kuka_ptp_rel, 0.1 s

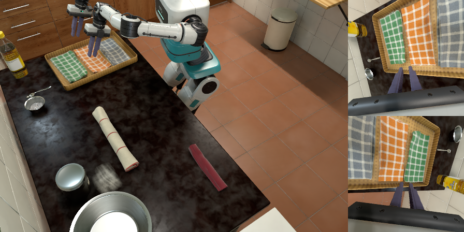R joints 96 55 -94 94 -97 67 -64, 597 -279 888, 41 12 -90, 87 24 43, 20. L joints 105 -4 -104 78 83 -81 8, 534 -57 888, 41 12 -90, -87 -25 -43, 20. Torso joints 274. Base. Camera 541 1310 1897, -22 -61 -77, -94 33 0

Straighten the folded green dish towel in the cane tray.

R: PTP_REL {A1 0.34, A2 0.37, A3 0.20, A4 0.59, A5 0.17, A6 0.48, A7 0.16}
L: PTP_REL {A1 0.36, A2 0.05, A3 0.38, A4 0.32, A5 0.25, A6 -0.45, A7 0.14}
